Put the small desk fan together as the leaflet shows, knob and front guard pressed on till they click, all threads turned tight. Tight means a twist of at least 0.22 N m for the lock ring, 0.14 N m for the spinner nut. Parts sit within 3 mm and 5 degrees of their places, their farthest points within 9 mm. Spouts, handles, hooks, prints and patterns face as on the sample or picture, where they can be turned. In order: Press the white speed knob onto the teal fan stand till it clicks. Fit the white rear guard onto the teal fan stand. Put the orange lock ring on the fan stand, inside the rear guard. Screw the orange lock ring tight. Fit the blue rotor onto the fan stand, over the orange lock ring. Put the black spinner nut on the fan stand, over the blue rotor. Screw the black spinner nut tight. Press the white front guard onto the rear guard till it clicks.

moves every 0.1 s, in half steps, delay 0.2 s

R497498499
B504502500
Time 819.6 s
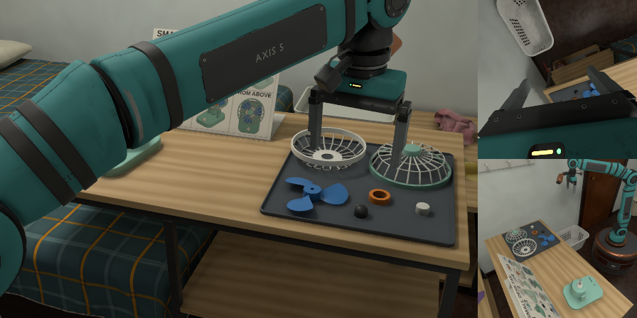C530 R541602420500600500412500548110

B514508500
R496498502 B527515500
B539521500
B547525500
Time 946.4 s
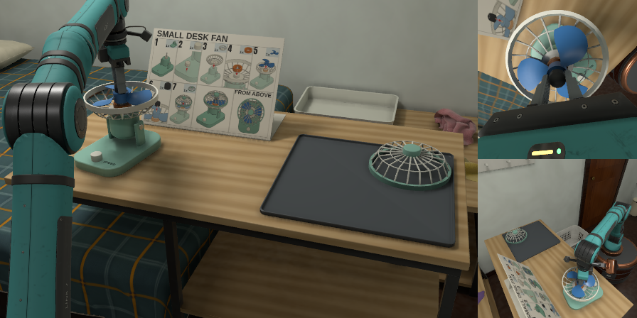C530 R418642589500600500525500403030

R500496496500634500500
R501496496500636500500
R501496496500636500500
R501496497500636500500
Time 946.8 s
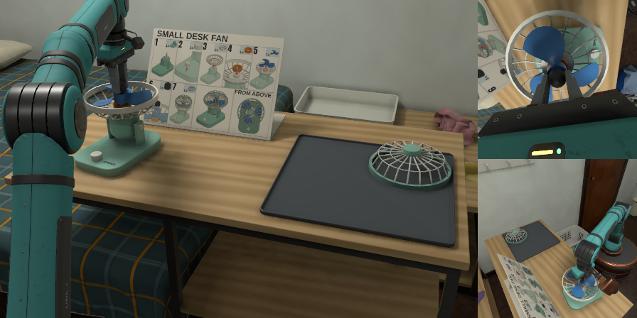C530 R418642589500600500447500415030

R502496496500634500500
R501496496500634500500
R500496496500634500500
R501496496500634500500
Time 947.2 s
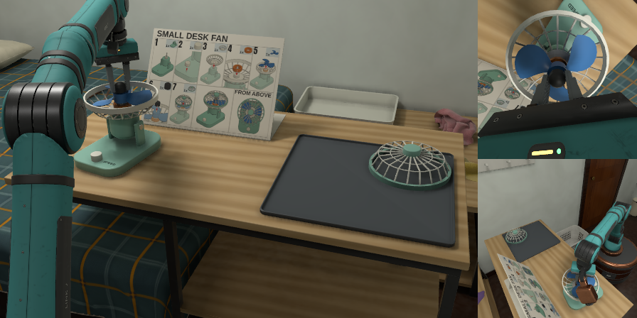C530 R418642589500600500402500480030

R500496496500634500500
R501496496500634500500
R500496496500636500500
R499496496500636500500
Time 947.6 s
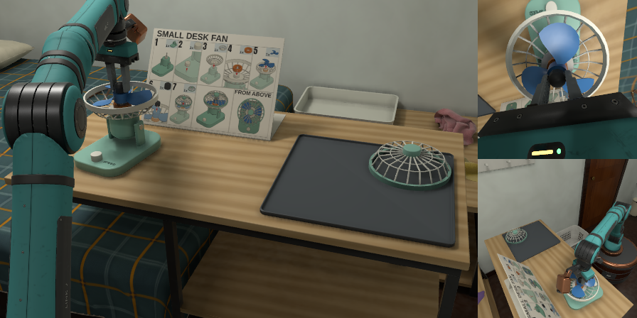C530 R418642589500600500418500557030

R500496497500634500500
R500496496499634502500
R500496496499634502500
R501496496500636500500
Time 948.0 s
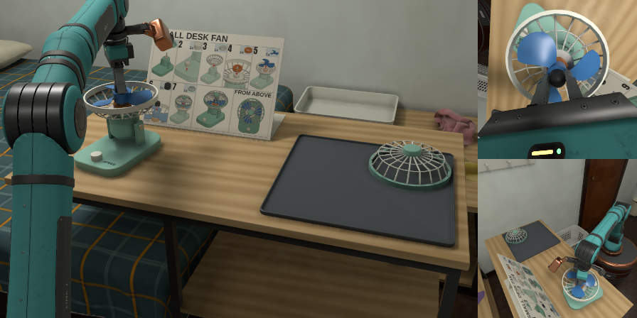C530 R418642589500600500484500599030

R500496496500634500500
R499496496500634500500
R501496497500634500500
R500496497500636500500
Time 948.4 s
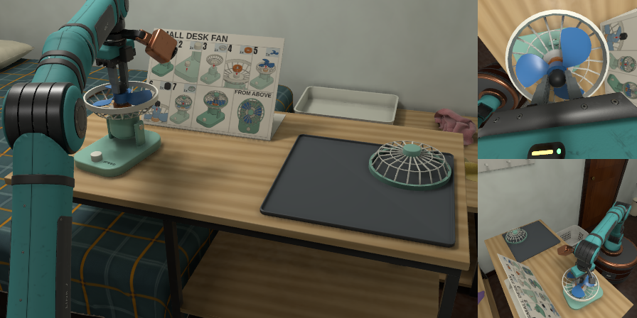C530 R418642589500600500560500580030

R500496497500612500500
R499496497500568500500
hold
hold
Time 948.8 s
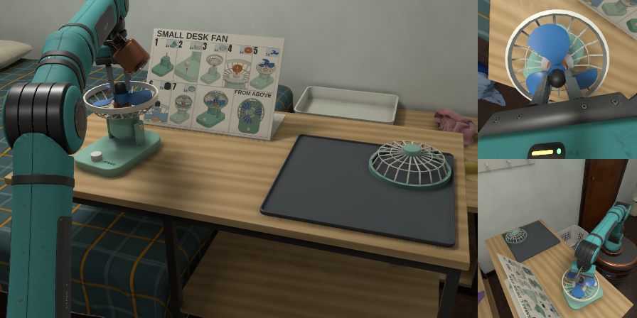C530 R418642589500600500597500525030

hold
hold
R501496496500500500510
R501496496500500500509
hold
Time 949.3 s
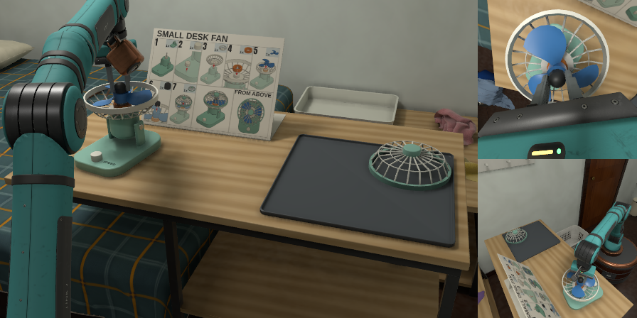C530 R418642589500600500598500522030

hold
R500498498502492500500
R500496498502456500500
R500496498500412500500
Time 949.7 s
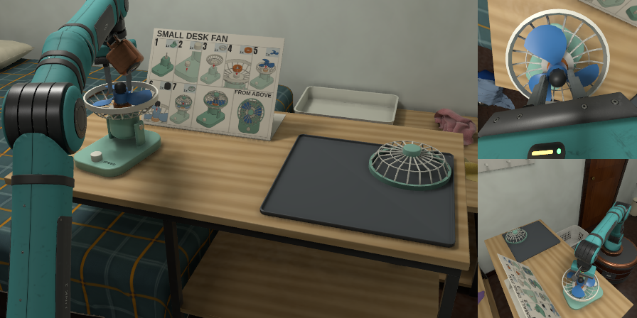C530 R418642589500600500598500522039

R501496498500380500500
R501498498500368500500
R502496497500366500500
R502496496501366499500
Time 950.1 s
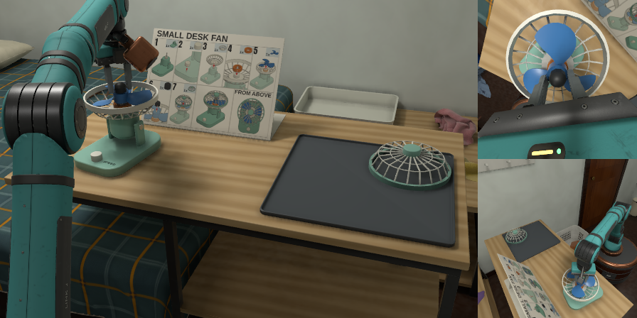C530 R418642589500600500574500567039

R501496497502366499500
R499496496502366499500
R500496498502366500500
R500498498502364500500
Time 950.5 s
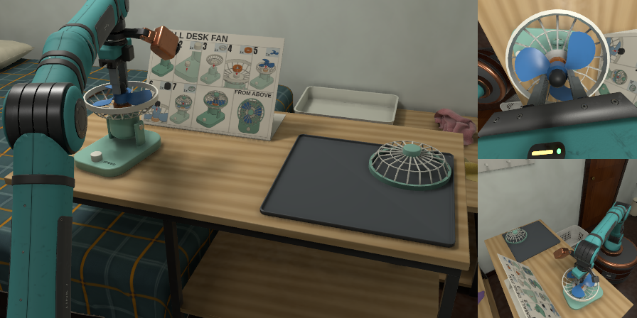C530 R418642589500600500503500600039

R501496496500364500500
R502496496500366500500
R503496497502366501500
R502498499501366502500
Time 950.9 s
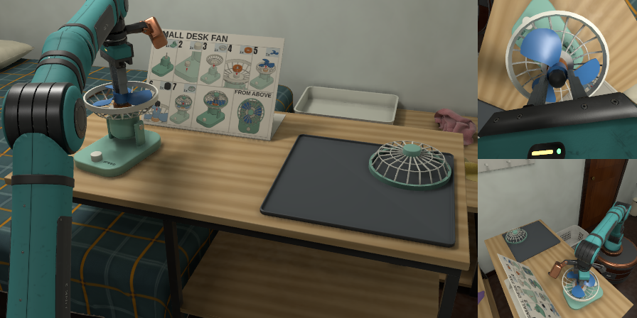C530 R418642589501600500430501571039

R501496497501366502500
R499496498500366500500
R500496496500364500500
R500498496500364500500
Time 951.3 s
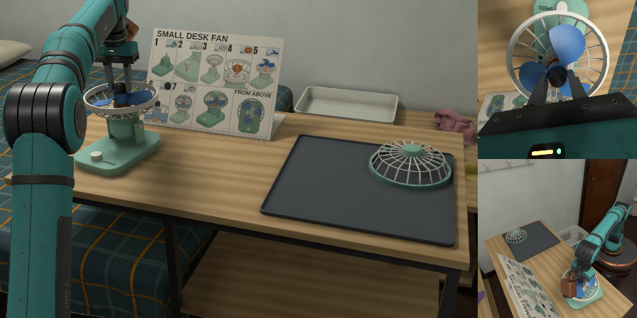C530 R418642589500600500400500499039

R501498496499366502500
R502496497499366502500
R501496499499366501500
R502496499500366500500
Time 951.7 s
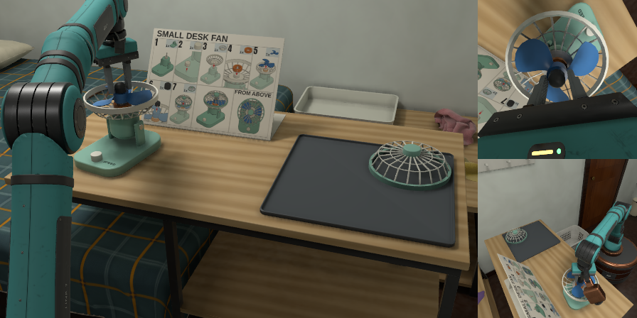C530 R418642589500600500432500427039

R501498497500366500500
R501498498500366500500
R500496496500364500500
R500496498500364500500
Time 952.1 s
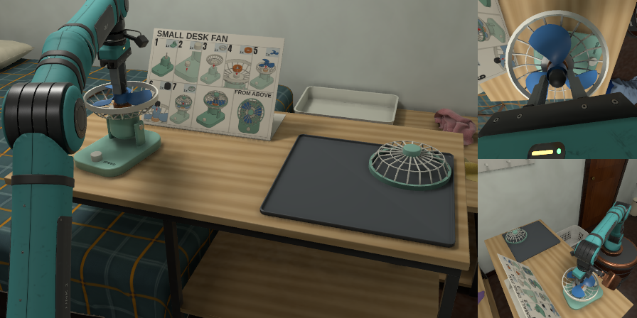C530 R418642589500600500506500400039

R501496498500364500500
R501496498500374500500
R500498497499410499500
hold
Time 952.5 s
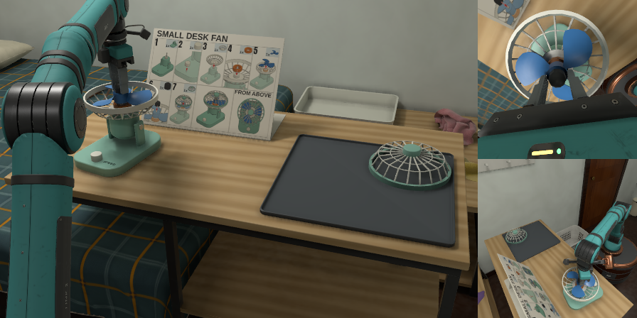C530 R418642589500600501576501435039

hold
R501496497500498500486
hold
hold
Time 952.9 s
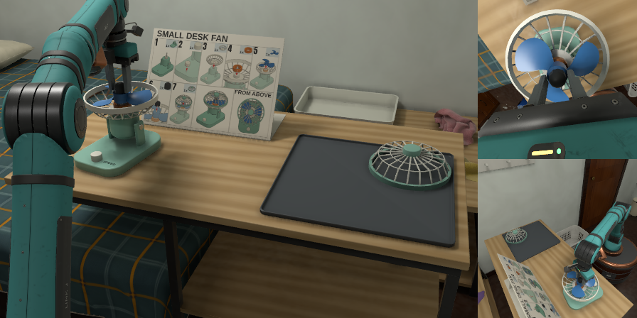C530 R418642589500600500592500461039

hold
R501496497500508500500
R501496497500546500492
R501496497500590500500
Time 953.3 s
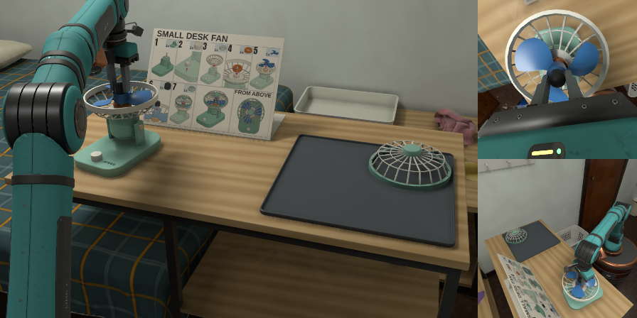C530 R418642589500600500591500460030

R501496497500622500500
R500496497500634500500
R500496497500638500500
R502496497500638500500
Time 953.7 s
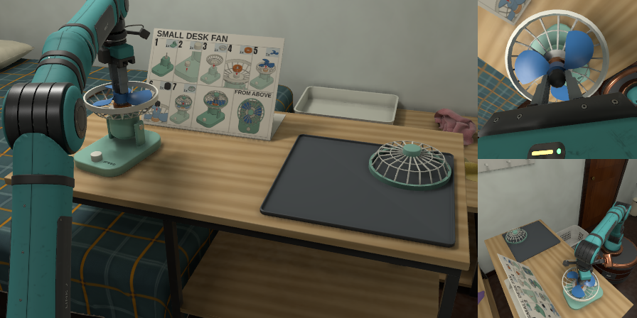C530 R418642589500600500551500414030

R501496496500638500500
R500496496500638500500
R502496496500638500500
R501496496500638500500
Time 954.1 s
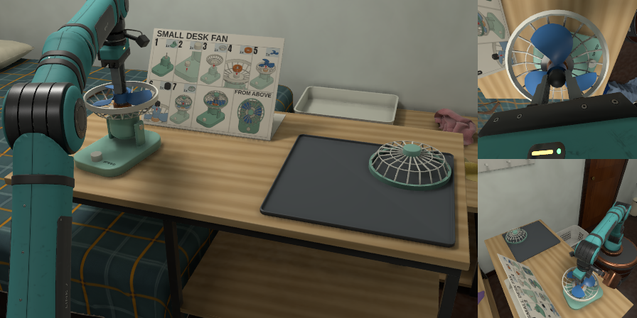C530 R418642589500600500471500404030

R501496497500638500500
R502496496500638500500
R501496496500638500500
R500496496500638500500
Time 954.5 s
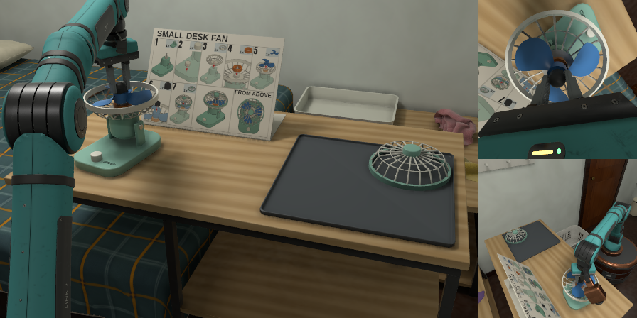C530 R418642589500600500410500456030

R501496496500638500500
R500496496500636500500
R501496496500622500500
R500496496500604500500
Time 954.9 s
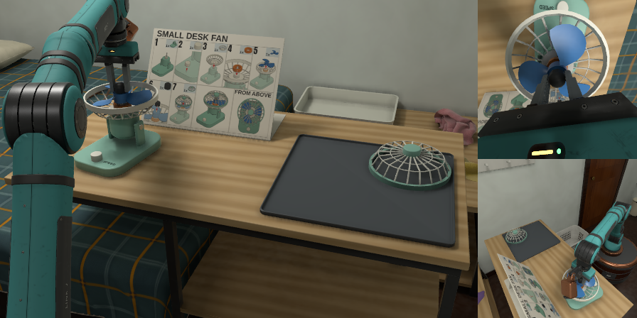C530 R418642589500600500407500536030

R500496496500584500500
R499496496500570500500
R500496497500554500500
R501496496500540500500
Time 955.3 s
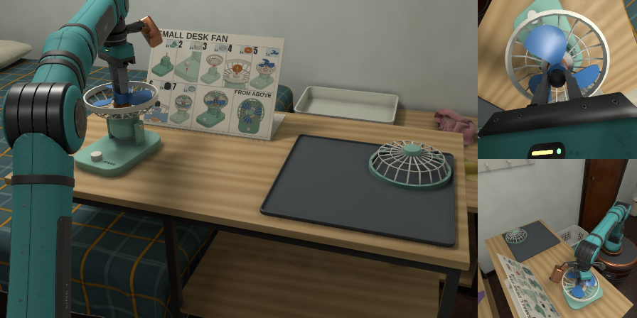C530 R418642589500600500440500580030

hold
R502496497500514500500
hold
hold
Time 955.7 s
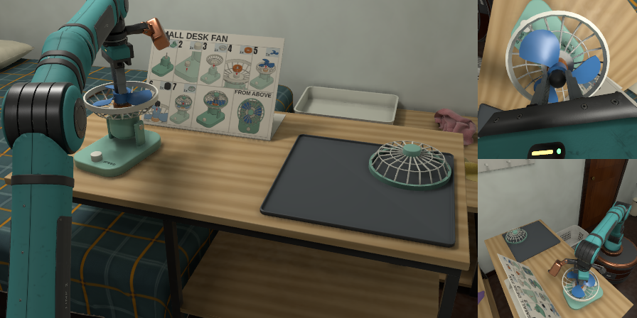C530 R418642589500600500453500588030

hold
R502496496500504500516
hold
hold
hold
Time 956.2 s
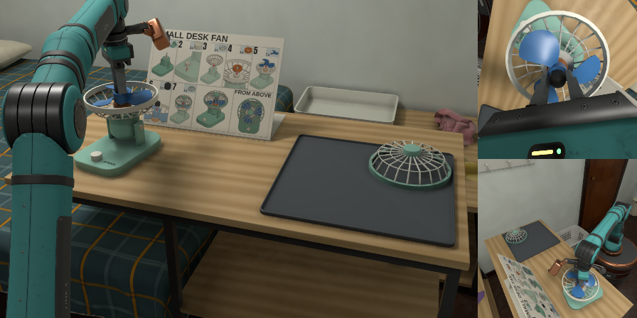C530 R418642589500600500454500589046

hold
hold
R499484497
R502468496
R514440494
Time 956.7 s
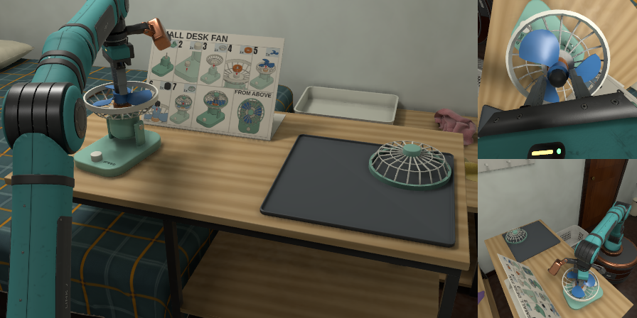C530 R418642589500600500455500589046

R533418488501500498522
R563412478503500495500
R587418470505498491500
R612434463506498489500
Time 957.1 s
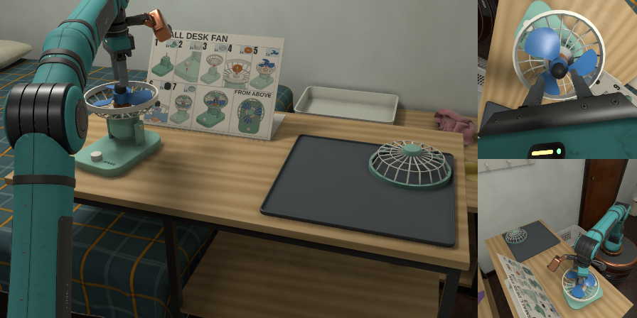C530 R421632588501600500455500589068

R623450462507496488500
R630464461508496486500
R630472461509496485500
R632480460508498484500
